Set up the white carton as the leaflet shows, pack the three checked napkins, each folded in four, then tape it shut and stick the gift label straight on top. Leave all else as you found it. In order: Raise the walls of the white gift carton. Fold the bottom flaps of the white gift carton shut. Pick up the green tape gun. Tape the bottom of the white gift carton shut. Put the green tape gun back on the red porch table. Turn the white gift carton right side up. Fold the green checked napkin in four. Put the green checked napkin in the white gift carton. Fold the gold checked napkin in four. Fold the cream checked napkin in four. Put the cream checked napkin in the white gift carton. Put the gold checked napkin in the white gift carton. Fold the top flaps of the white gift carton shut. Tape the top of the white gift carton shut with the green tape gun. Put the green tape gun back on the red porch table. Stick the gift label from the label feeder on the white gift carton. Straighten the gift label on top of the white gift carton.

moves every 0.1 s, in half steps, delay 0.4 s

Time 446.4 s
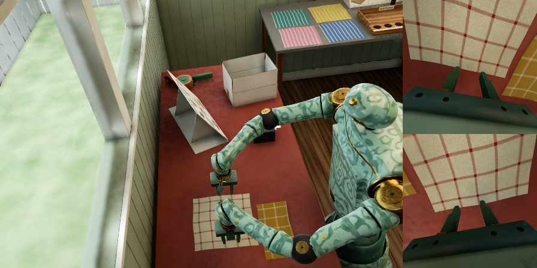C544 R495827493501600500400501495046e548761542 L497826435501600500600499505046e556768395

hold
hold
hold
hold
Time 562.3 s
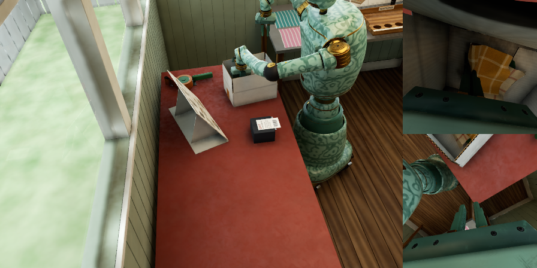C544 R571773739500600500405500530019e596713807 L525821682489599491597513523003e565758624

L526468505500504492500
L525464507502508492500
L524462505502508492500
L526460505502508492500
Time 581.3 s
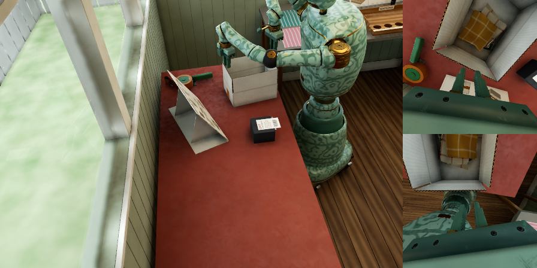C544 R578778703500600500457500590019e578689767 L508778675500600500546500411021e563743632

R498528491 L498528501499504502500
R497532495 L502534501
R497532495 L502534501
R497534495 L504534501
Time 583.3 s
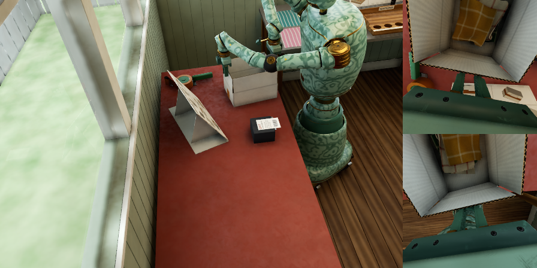C544 R576791692500600500478500598019e571691749 L506791675499600500522500403021e564751633

hold
hold
hold
R506492502499500502495 L496490501501500498493
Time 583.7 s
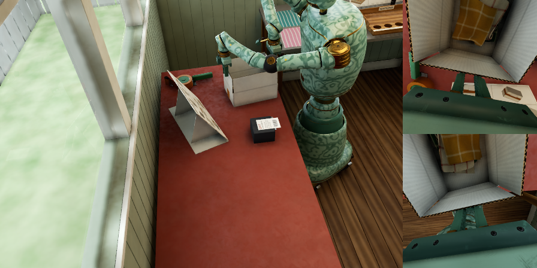C544 R576792692501600500478500598019e570692749 L506791675499600500522500402021e564752633

R510482503499500502491 L492482500501500498489
R509470505 L496470499
R503462503 L499462496502500501500
R501458504498500499500 L502458494
R496462505498500499497 L506460493504500499497
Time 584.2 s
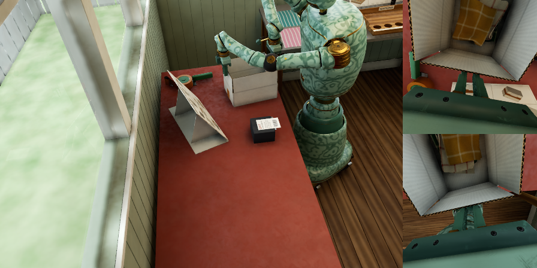C544 R577790692500600500478500598010e571691749 L505790675500600500522500402010e564750634

R473476513496500499500 L528474489506500500500
R449490519494500500495 L551490481506500502495
R438496522492500498500 L562498478506500500500
R435496523492500498500 L567498477506502500500
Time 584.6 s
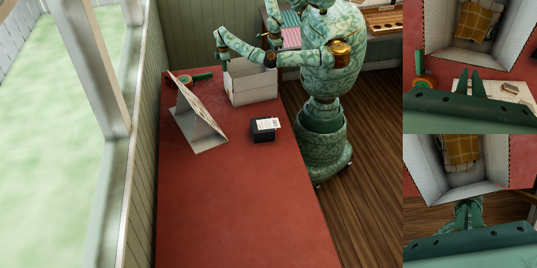C544 R577782693500600499478501598004e575687754 L505782674500600501522501402004e564746635

R439496524494500500500 L568498480506502500500
R438498522494500500500 L570500480507500498500
R436502513 L568502486507500498500
R436504507496500499500 L566506494505500497500
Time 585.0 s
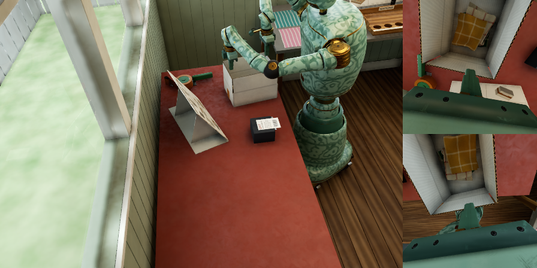C544 R566780697501600493478507597000e574691764 L516779670498600507522507403000e563751620

R436506505496500501500 L567510498505500497500
R443510505496500501500 L564512501
R464520502 L542520499
R484530504 L516530496501500498500e510534494
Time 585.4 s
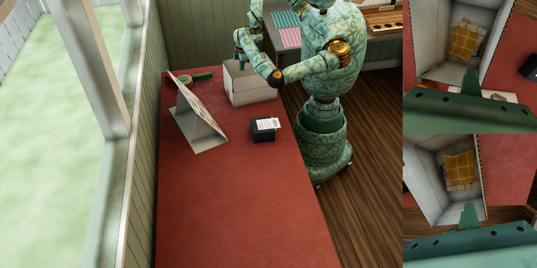C544 R552780701502599489478511597000e572698772 L530780666497599512521512403000e566754604

R495536503 L507538496e511540499
R499534504 L505534497
R501520502 L504520499
L502506501
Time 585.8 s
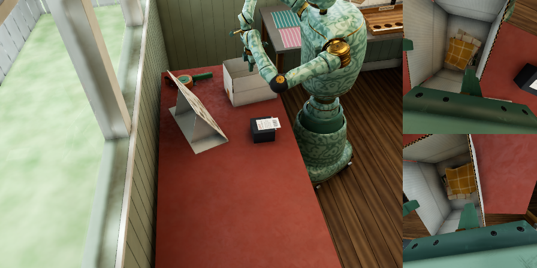C544 R541784702503599487478514597000e568704772 L541783666497599513522514403000e568756598

hold
hold
L501500498
R501498504 L502498494
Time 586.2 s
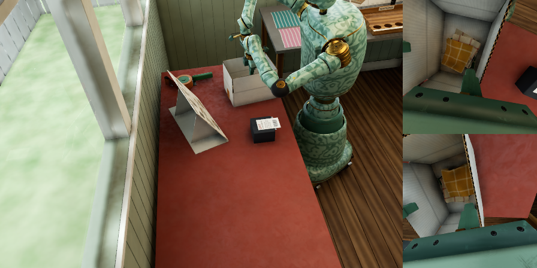C544 R541789703502599487478514597000e567708772 L541789666498599514522514403000e570763597

R500498508 L503498490
R499500512 L503498490
R497500512 L505500489
R497500510 L505500489
R499500510 L503500488499500502500
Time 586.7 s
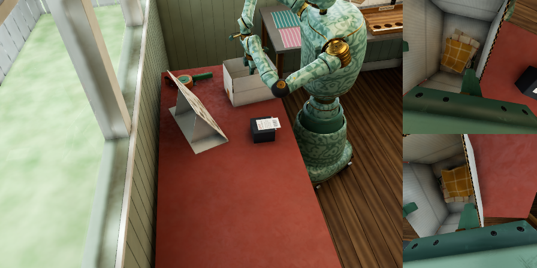C544 R541789703502599487478514597000e567708772 L541789665498599514522514403000e570763597

R499498512 L503498490
R499498512 L503498488
R499498512 L503498488
R499498512 L503500488
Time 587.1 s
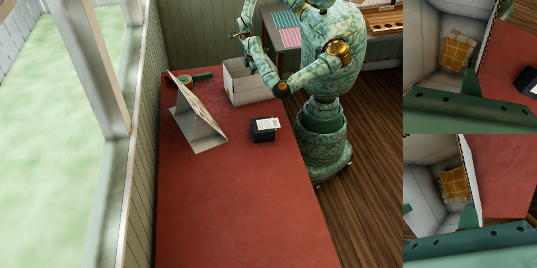C544 R540789705502599486478514597000e567708774 L542789662498599514522514403000e571763595

R499498510 L503498488
R500500506501500498500
hold
hold
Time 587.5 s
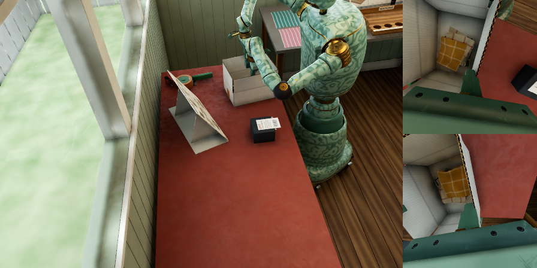C544 R540789708502599486478514597000e568709776 L542789660497599514521514403000e572763592

hold
R503494497 L498496506
R504490493 L494492513
R505488489 L493488517
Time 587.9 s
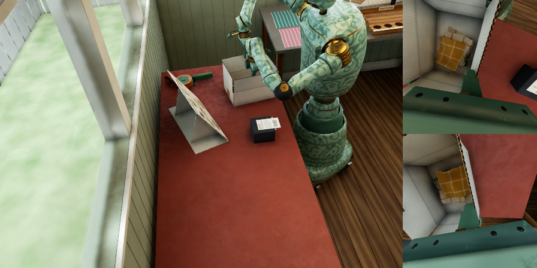C544 R539790709503599486478514597000e568709777 L543789659497599514521514403000e573763591

R507486490501500502500 L494486515
R511478491 L492480512498498501500
R515470492502500501500e509476490 L489472509
R515468492e512472489 L490468507498500499500
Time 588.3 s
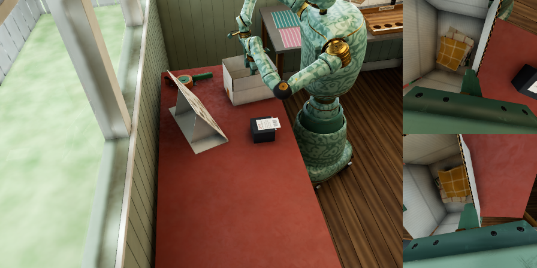C544 R540788708503599486478514597000e568709777 L542788661497599514521514403000e572763593

R517470490502500499510e510476493 L486468506498500499510
R533480486504500499508 L470480510496500499508
R549490483506500502500 L454490516496500499509
R555496482506500502503 L448496516496500499500
